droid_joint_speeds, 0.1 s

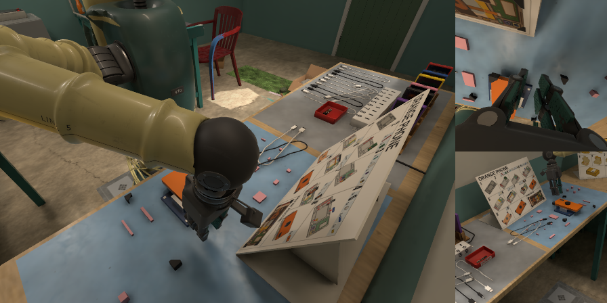R joints 130 42 44 92 -52 -87 33, 740 -313 74, -26 0 -97, 0 -100 0, 24. Torso joints 418. Base. Camera 947 -449 480, -53 52 -67, 70 71 -1

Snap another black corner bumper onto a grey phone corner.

[-0.09, 0.16, -0.09, -0.19, -0.15, -0.03, -0.30, 0.78, 0.012, 0.000, 0.000, 0.00]
